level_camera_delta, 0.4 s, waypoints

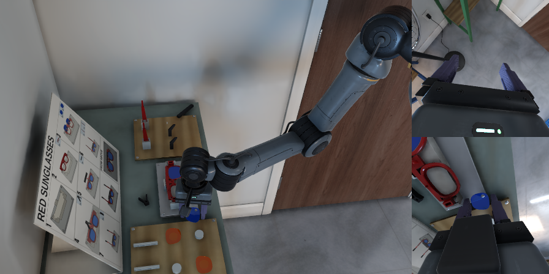R 2 969 654, -1 100 1, 100 1 -5, 47. L 408 865 289, -35 85 39, 78 3 63, 94. Base. Camera 1811, 3 71 70, 100 -4 0

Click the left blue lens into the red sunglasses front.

R500500500500500500492 L500500500 B500500500
